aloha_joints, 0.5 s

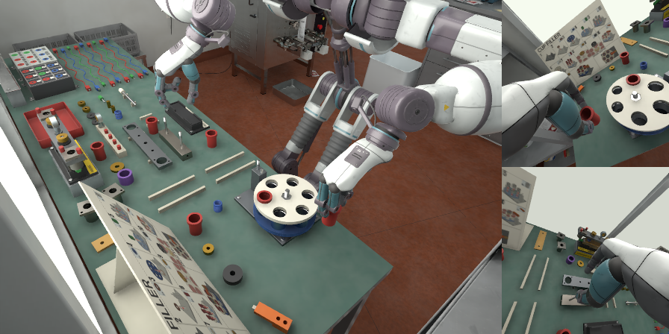R joints 121 30 -93 119 60 -99 106, 659 -1 225, 0 0 -100, 94 -34 0, 27, tips 21 25 153, 22 92 155, 9 54 93. L joints 116 98 -96 127 66 -56 37, 551 489 156, 0 1 -100, -100 -1 0, 18, tips 21 -30 153, 23 -84 154, 9 -54 81. Torso joints 467. Base. Camera 1019 753 710, -48 -57 -67, -78 62 3
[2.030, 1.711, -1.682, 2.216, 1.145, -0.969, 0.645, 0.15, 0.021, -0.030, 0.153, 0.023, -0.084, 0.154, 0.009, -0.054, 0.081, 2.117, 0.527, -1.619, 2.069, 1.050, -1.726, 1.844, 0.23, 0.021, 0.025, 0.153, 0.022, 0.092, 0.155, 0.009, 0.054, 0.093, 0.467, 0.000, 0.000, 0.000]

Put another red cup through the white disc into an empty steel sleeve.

[1.995, 1.491, -1.632, 2.227, 1.043, -1.073, 0.885, 0.03, 0.022, -0.046, 0.149, 0.025, -0.067, 0.150, 0.009, -0.055, 0.079, 2.117, 0.527, -1.618, 2.070, 1.050, -1.727, 1.845, 0.23, 0.022, 0.025, 0.153, 0.022, 0.092, 0.155, 0.009, 0.054, 0.093, 0.467, 0.000, 0.000, 0.000]
